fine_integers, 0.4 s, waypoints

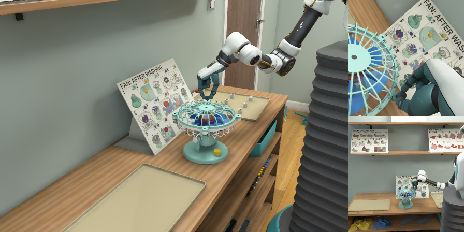R 436 -409 189, 0 0 -100, 68 -73 0, 4, tips 16 34 124, 16 60 125, 6 45 63, -10 43 56, -22 42 51. Base. Camera 1330 347 627, -63 -66 -41, -72 69 -2
43591,-40891,18853,-29225,-11485,42,384,1598,3357,12389,1618,5975,12543,645,4505,6311,-1000,4330,5572,-2197,4197,5110,0,0,0

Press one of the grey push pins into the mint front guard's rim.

43573,-40880,18559,-29226,-11487,46,0,1720,4368,12084,1760,4934,12215,641,4459,6310,-1011,4355,5546,-2160,4200,5124,-4,-2,1
